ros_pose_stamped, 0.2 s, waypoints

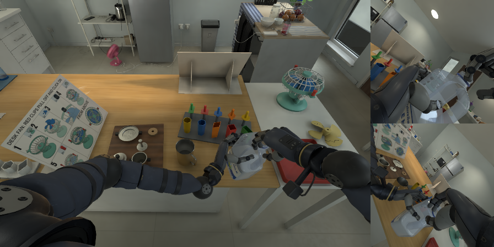R 503 -72 1150, 32 15 -94, 54 78 31, 18, tips 15 29 124, 24 64 125, 6 61 124, -10 40 66, -21 39 59. L 564 -36 1071, 57 -82 -2, -78 -54 -31, 61, tips 14 -8 124, 19 -84 126, 2 -83 126, -12 -82 121, -27 -80 109. Base. Head 22 48. Camera 126 29 1621, 62 25 -74, 38 -93 0
right_pose: {position: {x: 0.5025, y: -0.0724, z: 1.1505}, orientation: {x: 0.306, y: 0.935, z: 0.123, w: 0.130}}
right_gripper: {position: 0.0184}
right_thumb: {thumb_x: 0.0150, thumb_y: 0.0294, thumb_z: 0.1244}
right_index: {index_x: 0.0239, index_y: 0.0644, index_z: 0.1251}
right_middle: {middle_x: 0.0065, middle_y: 0.0613, middle_z: 0.1241}
right_ring: {ring_x: -0.0102, ring_y: 0.0397, ring_z: 0.0655}
right_little: {little_x: -0.0214, little_y: 0.0392, little_z: 0.0594}
left_pose: {position: {x: 0.5645, y: -0.0360, z: 1.0711}, orientation: {x: 0.573, y: -0.423, z: 0.665, w: 0.225}}
left_gripper: {position: 0.0612}
left_thumb: {thumb_x: 0.0143, thumb_y: -0.0077, thumb_z: 0.1242}
left_index: {index_x: 0.0191, index_y: -0.0844, index_z: 0.1256}
left_middle: {middle_x: 0.0023, middle_y: -0.0834, middle_z: 0.1258}
left_ring: {ring_x: -0.0122, ring_y: -0.0817, ring_z: 0.1213}
left_little: {little_x: -0.0274, little_y: -0.0802, little_z: 0.1091}
base: {forward: 0.0000, left: 0.0000, turn_left: 0.000}
head: {pan: 0.385, tilt: 0.837}

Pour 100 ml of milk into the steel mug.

right_pose: {position: {x: 0.5065, y: -0.0755, z: 1.1529}, orientation: {x: 0.513, y: 0.838, z: 0.151, w: 0.108}}
right_gripper: {position: 0.0203}
right_thumb: {thumb_x: 0.0149, thumb_y: 0.0298, thumb_z: 0.1243}
right_middle: {middle_x: 0.0059, middle_y: 0.0658, middle_z: 0.1256}
right_ring: {ring_x: -0.0098, ring_y: 0.0397, ring_z: 0.0649}
right_little: {little_x: -0.0213, little_y: 0.0392, little_z: 0.0596}
left_pose: {position: {x: 0.5603, y: -0.0357, z: 1.0732}, orientation: {x: 0.565, y: -0.426, z: 0.670, w: 0.225}}
left_gripper: {position: 0.0458}
left_thumb: {thumb_x: 0.0192, thumb_y: -0.0598, thumb_z: 0.1081}
left_index: {index_x: 0.0205, index_y: -0.0520, index_z: 0.1186}
left_middle: {middle_x: 0.0042, middle_y: -0.0640, middle_z: 0.1217}
left_ring: {ring_x: -0.0120, ring_y: -0.0763, ring_z: 0.1211}
left_little: {little_x: -0.0279, little_y: -0.0770, little_z: 0.1097}
